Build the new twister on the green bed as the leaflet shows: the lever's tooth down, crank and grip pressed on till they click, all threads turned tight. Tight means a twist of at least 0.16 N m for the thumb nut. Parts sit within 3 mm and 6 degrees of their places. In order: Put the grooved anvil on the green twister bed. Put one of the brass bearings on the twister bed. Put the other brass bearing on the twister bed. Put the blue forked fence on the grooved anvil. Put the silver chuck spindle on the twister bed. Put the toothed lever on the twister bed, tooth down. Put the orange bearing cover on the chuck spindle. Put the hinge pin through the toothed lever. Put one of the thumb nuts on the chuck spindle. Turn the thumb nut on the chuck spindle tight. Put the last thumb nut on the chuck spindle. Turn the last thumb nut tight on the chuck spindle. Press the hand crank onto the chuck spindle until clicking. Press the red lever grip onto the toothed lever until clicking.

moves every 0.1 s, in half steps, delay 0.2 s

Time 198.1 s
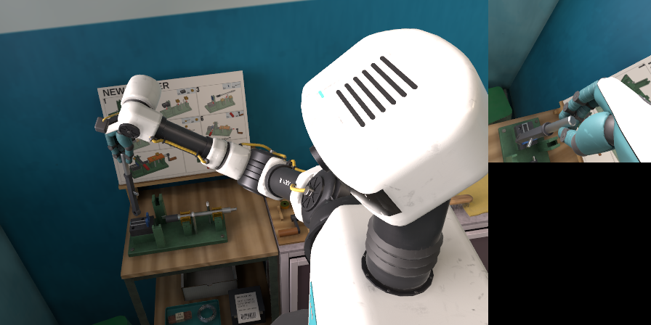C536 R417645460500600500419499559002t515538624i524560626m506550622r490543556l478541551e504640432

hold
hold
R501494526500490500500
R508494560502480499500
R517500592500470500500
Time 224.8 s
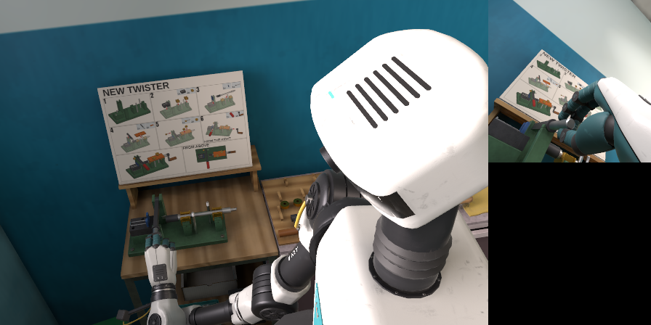C536 R429701442485518597497402518002t516537625i525558625m506550622r490543556l478541551e506680382

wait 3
R500498500t503513496i497490497
Rt501505499i499496499
Rt500499500i500501500m500501500
Rt501497500i501503500m500503500
Rt501495500i500505500m500506501
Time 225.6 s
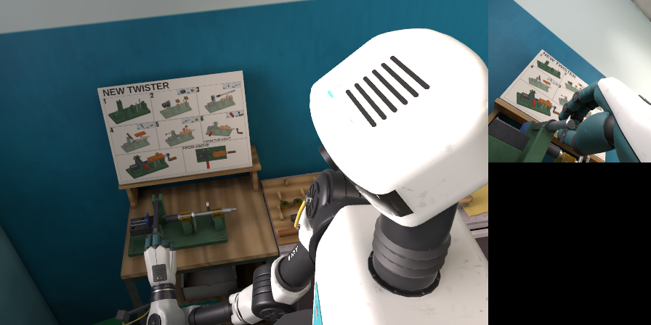C536 R429701442485519597497402518003t515536625i524559626m506550622r490543556l478541551e506680382

Rt500487499i500512499m500515502r500499502l501498502
Rt500490499i499509499m500515502r500498506l501498505
Rt499494500i499505500m500512502r500498504l500499504
Ri499500500r500498506l500499503
Rr500499505l500500502
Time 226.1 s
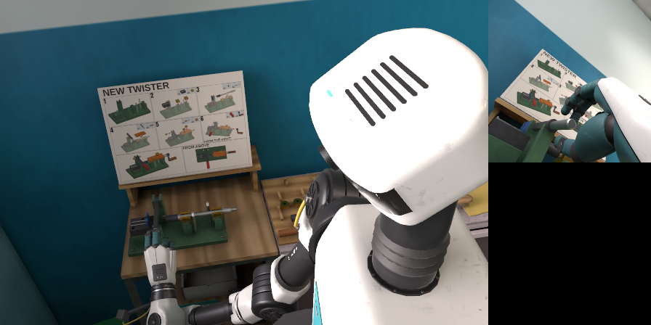C536 R428702442485519597497402519028t515524624i524570625m506565624r490542560l479539554e506680382

Ri500499500r500499505
Rr500500502l500500502
Rr500500501
Rl500500502
Rm500501500
Rl501500502
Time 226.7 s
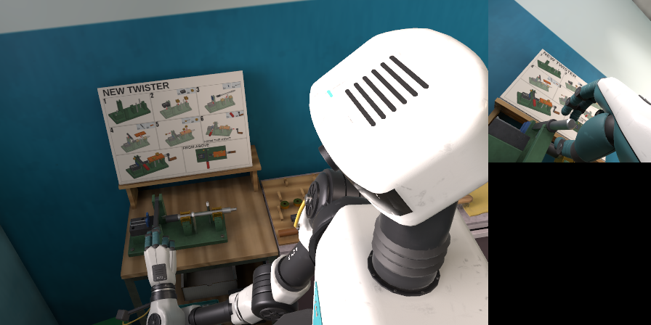C536 R429702442485519597497402519030t515524625i524569625m506569625r490540566l478539559e506680382

hold
hold
R500496500
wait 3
R502494485t500490499i500510500m500510500
R505492466t500483499i500517500m500517500
R508490448t500485500
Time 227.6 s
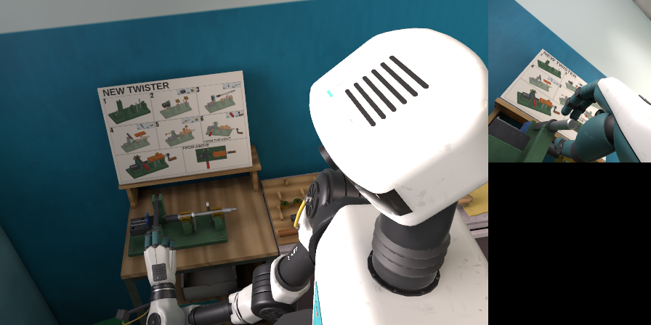C536 R428702443485519597497402519030t515524625i524569625m506570625r490540566l479539560e506680382

R509486441
R514480440489506502500i500503500
R516476446476514506500
R515474468461522510500
R513476497452526513500
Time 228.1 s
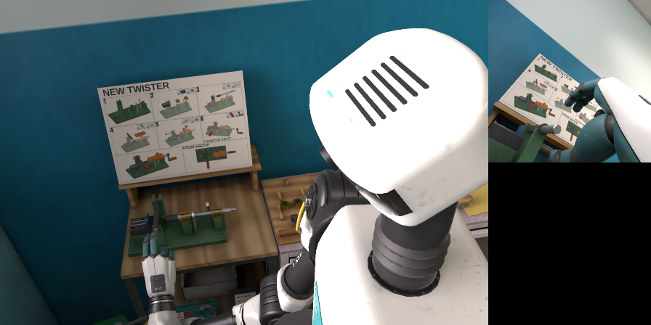C536 R430700431486521597497402521064t515507625i524586625m506586625r490540566l479539560e511683376

R512476519448528514500
R513478526445526514500
R515478529442524513500
R514480528445520514500
R509486519464514508500
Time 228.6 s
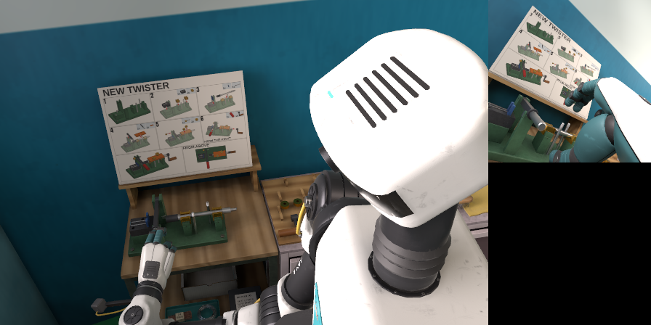C536 R434696430501557582515419556065t515507625i524587625m506586625r490540566l479539560e509683370

R504492507486506502500
hold
hold
hold
B499500497
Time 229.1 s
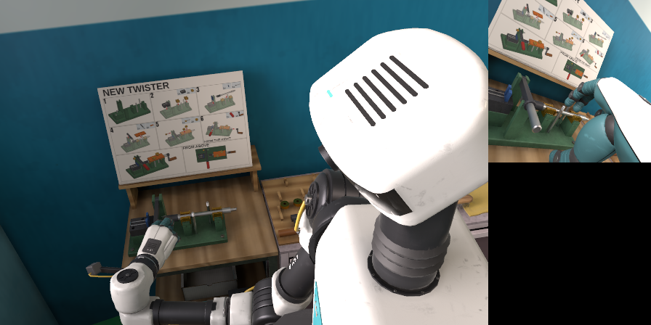C536 R436694434504576564525437573065t515507625i524587625m506586625r490540566l479539560e506682374

B496499489
B491498477
B486498464
B482497453
B478497443
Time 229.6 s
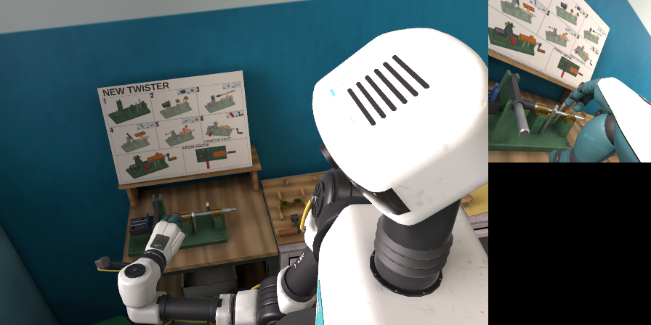C536 R443695439508576564528436572065t515507625i524587625m506586625r490540566l479539560e510682375

B475496436
B473496429
B472496424
B471497421
B470496422
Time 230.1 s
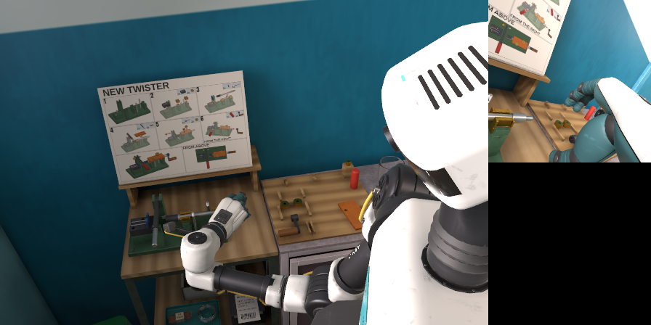C536 R493694459524576560546437562065t515507625i524587625m506586625r490540566l479539560e542682380

B471496425
B473496429
B476497435
R496498498500500500500 B478497442
B482497452
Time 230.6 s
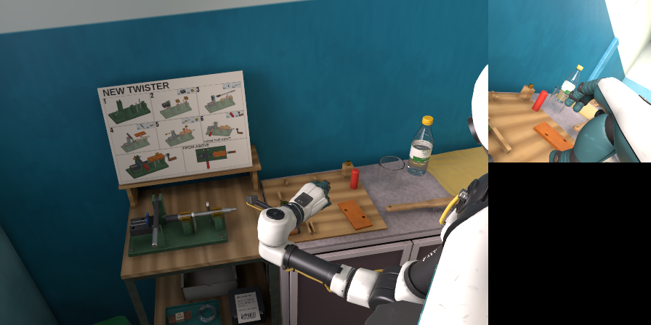C536 R543694466538576553560437549065t515507625i524587625m506586625r490540566l479539560e568682378

R496498498 B486498462
B491499475
B495499488
hold
hold
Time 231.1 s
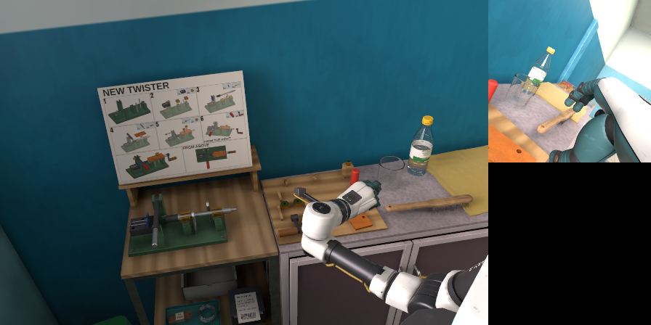C536 R572694464545576547567437540065t515507625i524587625m506586625r490540566l479539560e586682373

hold
hold
hold
R502498514489512515500
R502502533477524531500
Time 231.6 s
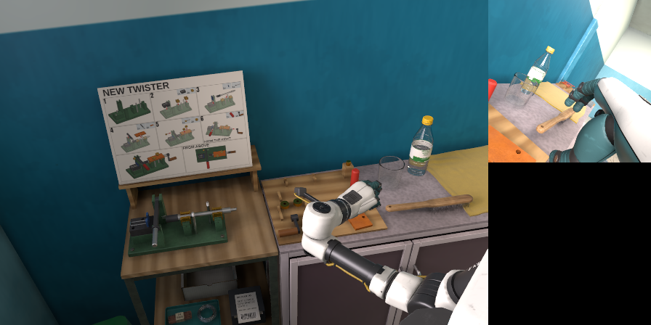C536 R572694464545576546567437540065t515507625i524587625m506586625r490540566l479539560e587682372

R501504547471528539500
R501508547468528539500
R503510548468526539500
R503512548468524542500
R504526550472518544500
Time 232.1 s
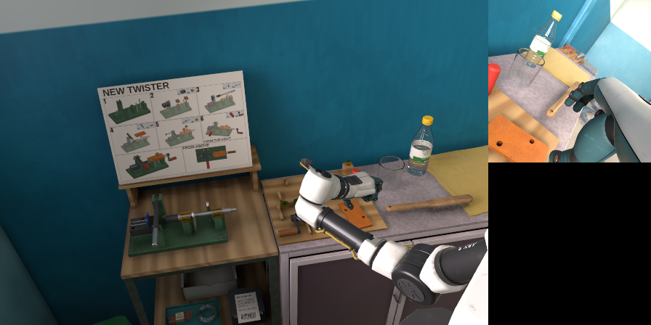C536 R572697472529593521587465535065t515507625i524587625m506586625r490540566l479539560e582675386

R505538549476512542500
R504550531485506529500
R501548513493502514500
R497532500
hold
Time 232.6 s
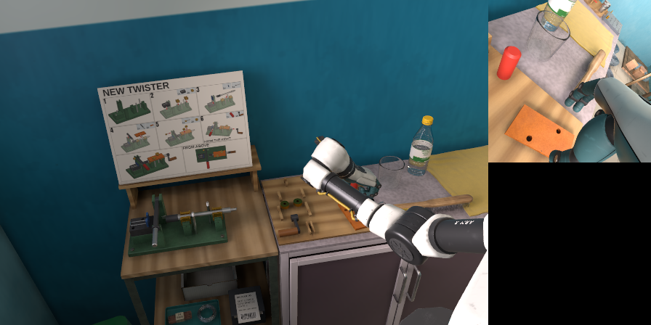C536 R572707483501600500596500527065t515507625i524587625m506586625r490540566l479539560e582663402

hold
hold
hold
hold
hold
R503496497
